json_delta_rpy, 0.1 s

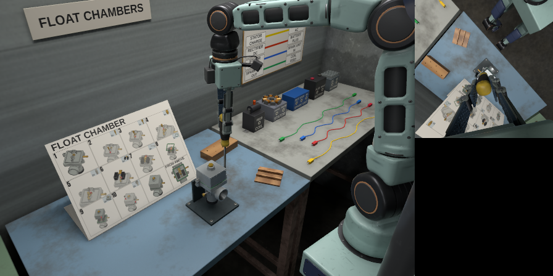R 421 154 297, 0 0 -100, -94 35 0, 31. Base. Camera -198 622 719, 71 -47 -52, -56 -82 -3

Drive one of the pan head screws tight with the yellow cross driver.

{"arm": {"position": {"x": -0.2, "y": 0.6, "z": 6.0}, "grip": 0.16}}
